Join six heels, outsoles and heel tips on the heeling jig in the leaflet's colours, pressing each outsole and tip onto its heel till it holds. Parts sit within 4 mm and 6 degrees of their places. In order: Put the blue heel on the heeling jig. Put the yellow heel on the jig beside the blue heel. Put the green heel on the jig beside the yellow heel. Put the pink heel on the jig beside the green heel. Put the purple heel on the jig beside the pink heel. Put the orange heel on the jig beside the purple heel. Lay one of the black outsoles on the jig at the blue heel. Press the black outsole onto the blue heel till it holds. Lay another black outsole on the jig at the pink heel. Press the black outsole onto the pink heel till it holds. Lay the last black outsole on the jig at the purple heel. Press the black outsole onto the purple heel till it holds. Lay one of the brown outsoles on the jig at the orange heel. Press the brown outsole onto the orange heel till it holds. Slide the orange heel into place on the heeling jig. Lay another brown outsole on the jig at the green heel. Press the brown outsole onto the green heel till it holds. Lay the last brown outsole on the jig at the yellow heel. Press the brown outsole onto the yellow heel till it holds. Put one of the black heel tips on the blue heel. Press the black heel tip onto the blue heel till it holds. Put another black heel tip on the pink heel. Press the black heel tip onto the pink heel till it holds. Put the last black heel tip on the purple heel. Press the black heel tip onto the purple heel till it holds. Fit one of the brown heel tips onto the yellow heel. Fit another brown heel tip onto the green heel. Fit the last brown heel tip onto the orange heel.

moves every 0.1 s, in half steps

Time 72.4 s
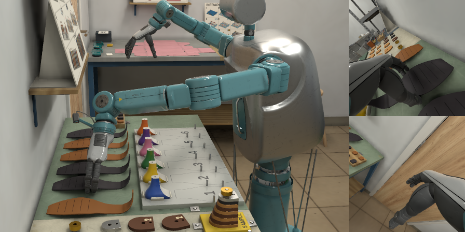C519 R467597743500600500401500488096t515488623i524605624m506606625e540579791 L446645534484599498488501599071t515498625i524409625m507416626e523585553

hold
L500496500t500493500i500503500m500503499
L500480500i500504500m500505499
L502462499500502500500m500506500
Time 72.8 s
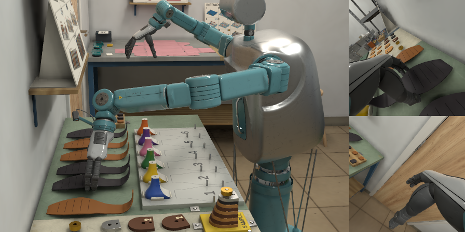C519 R467597743500600500401500488096t515488623i524605624m506606625e540579791 L446643534485599498488501599067t515495624i524411625m506416625e523584553

L512444497500514500500t500495500
L525436495500532500500t500494500
L541450490500550500500e577470430
L552472490500564500500e601480423
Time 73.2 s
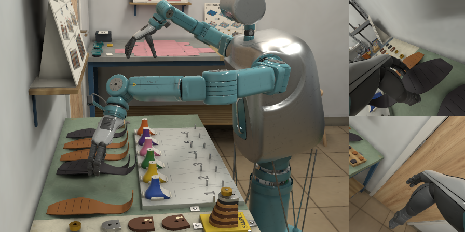C519 R467597743500600500401500488096t515488623i524605624m506606625e540579791 L453632533484599501516501599065t515495624i524413625m506417625e533578543

L558486489500570500500e608494428
L558488489502572499500e606504440
L557490490501572497500t500493500i500503500m500505499
L557488490500572500500
